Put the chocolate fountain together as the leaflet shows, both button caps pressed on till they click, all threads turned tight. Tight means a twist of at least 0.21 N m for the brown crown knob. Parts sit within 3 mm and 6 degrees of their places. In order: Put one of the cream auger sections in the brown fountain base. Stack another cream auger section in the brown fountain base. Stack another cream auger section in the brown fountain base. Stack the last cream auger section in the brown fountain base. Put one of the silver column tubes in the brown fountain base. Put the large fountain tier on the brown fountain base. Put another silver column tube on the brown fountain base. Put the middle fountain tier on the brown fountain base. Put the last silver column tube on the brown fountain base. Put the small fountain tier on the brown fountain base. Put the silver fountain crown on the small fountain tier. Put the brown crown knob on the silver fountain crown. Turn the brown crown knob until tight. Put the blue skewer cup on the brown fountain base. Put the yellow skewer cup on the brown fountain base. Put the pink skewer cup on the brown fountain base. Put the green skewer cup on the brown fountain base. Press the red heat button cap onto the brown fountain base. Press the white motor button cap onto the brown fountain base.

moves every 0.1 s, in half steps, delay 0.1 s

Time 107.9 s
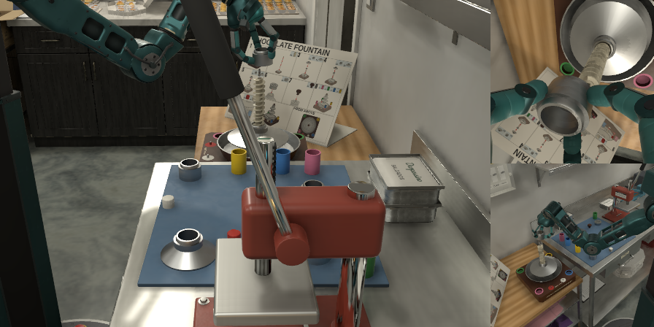C525 R508587596532593518417519552046t500465652i521512651m470517652e438583564

R498534506500498500500m510493496
R500530500m510493496
Ri493496498m510493497
Rm510493497
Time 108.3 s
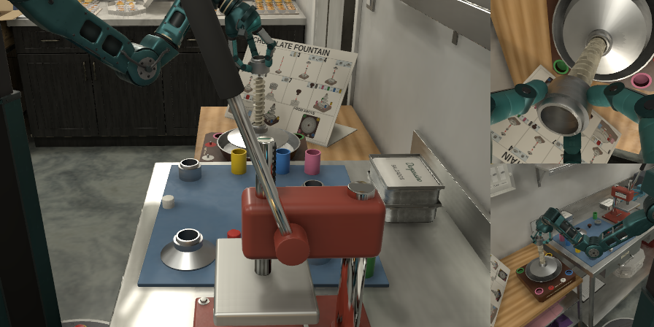C525 R506594599531593518416519551046t500465652i521512651m470517652e436586564

Rm510493497
Rm510493497
R500502500499500502500m510493497
R500508500496500507500m510493497
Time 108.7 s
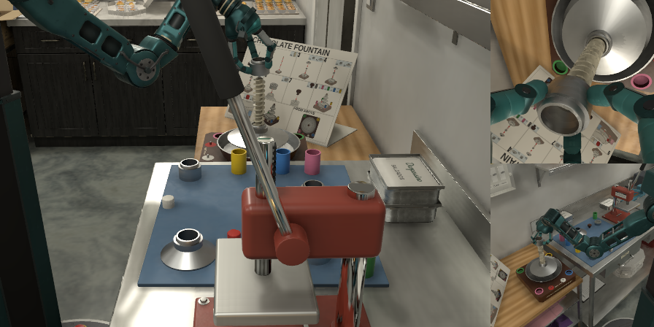C525 R506594599531593518416519551046t500465652i521512652m470517652e436586564

R500514500495500509500m510492497
R500516500495500506500m510492497
R500518500m510492497
R498516499501500498500m510492496
